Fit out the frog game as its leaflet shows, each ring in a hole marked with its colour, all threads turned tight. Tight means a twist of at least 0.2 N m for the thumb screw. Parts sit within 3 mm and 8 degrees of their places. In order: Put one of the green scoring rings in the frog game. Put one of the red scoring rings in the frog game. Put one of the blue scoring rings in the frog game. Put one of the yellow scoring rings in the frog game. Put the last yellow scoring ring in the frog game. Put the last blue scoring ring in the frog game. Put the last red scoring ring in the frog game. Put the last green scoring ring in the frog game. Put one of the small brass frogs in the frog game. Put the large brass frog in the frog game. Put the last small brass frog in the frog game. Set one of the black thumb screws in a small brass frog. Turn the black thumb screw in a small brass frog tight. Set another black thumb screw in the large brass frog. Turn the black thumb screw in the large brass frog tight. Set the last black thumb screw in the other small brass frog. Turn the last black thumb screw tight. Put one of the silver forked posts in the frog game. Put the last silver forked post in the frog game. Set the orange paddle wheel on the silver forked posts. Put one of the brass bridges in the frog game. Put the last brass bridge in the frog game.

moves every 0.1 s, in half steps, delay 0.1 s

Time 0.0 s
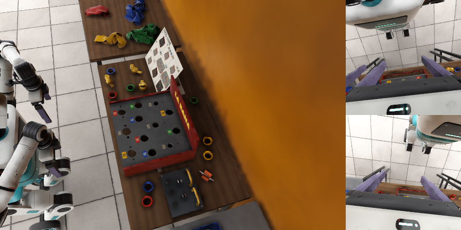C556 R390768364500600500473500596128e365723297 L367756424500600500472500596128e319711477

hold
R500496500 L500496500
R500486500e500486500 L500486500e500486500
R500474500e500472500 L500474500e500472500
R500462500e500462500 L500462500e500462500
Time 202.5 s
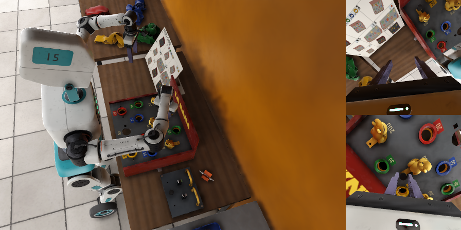C556 R508816454500600501409500542028e495743380 L458770536500600500477500403080e392733556

hold
hold
R500500500500508500500
R500500500500546500500e500490503
R500500500500586500500
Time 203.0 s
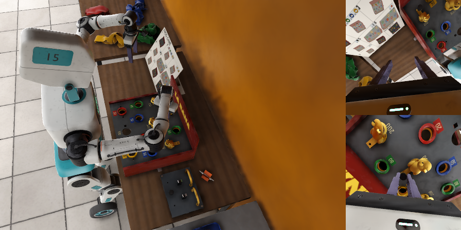C556 R508816454500600501413500549024e495742380 L458770536500600500477500403080e392733556

R500500500500604500500
R500500500500608500500
R500500500500608500500
R500500500500608500500
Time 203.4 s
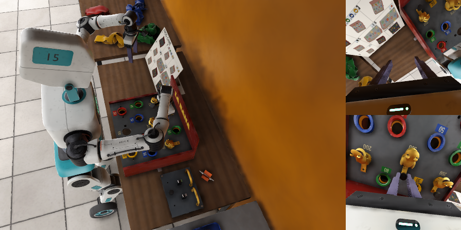C556 R508816454500600500473500596024e495741380 L458770536500600500477500403080e392733556

R500500500501608502500
R500500500501606502500
R500500500501606502500
R500500500500608500500
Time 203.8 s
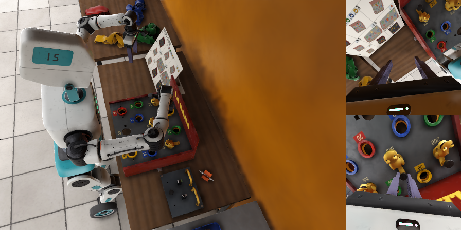C556 R508816454500600500543500590024e495741381 L458770536500600500477500403080e392733556

R500500500500608500500
R500500500500608500500
R500500500500608500500e498486501
R500500500501608502500
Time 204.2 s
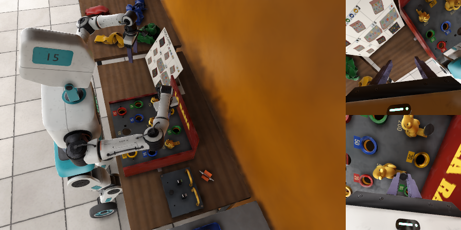C556 R508816454500600500595500530024e494740381 L458770536500600500477500403080e392733556

R500500500501608502500
R500500500501608502500
R500500500501608502500
R500498500501608502500
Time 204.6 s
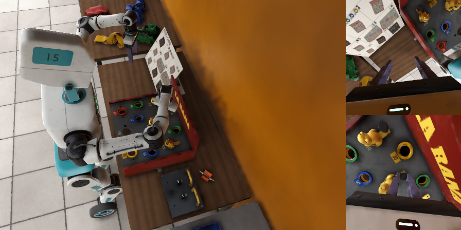C556 R508816454500600500581500442024e494737381 L458770536500600500477500403080e392733556

R500498500501608502500
R500498500501608502500
R500498500501608502500
R500498500503608500500
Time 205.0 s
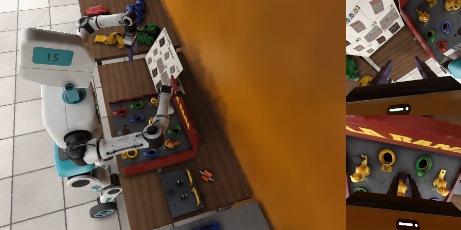C556 R508816454500600500522500403024e494737381 L458770536500600500477500403080e392733556

R500498500502606499500
R500498500500606500500
R500498500500608500500
R500498500500608500500
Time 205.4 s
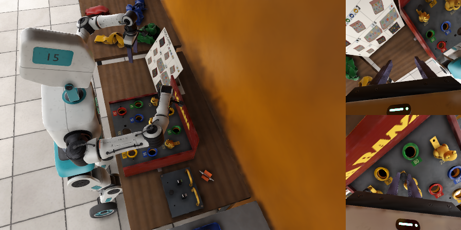C556 R508816454500600500444500417024e494735382 L458770536500600500477500403080e392733556

R500498500500608500500e497484502
R500498500500600500500
R500498500500562500500
hold
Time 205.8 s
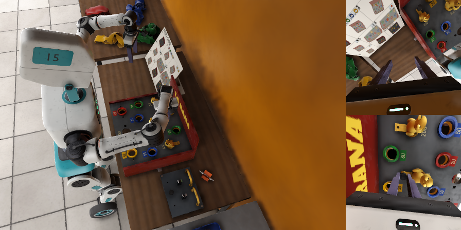C556 R508816454500600500402500483024e493733382 L458770536500600500477500403080e392734556

hold
R500498500502500499500
hold
R500498500500500500500
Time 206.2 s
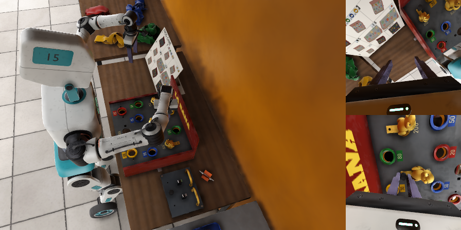C556 R508816454500600500400500492024e493733382 L458770536500600500477500403080e392734556

hold
hold
R500498500500500500510
R500498500500500500507
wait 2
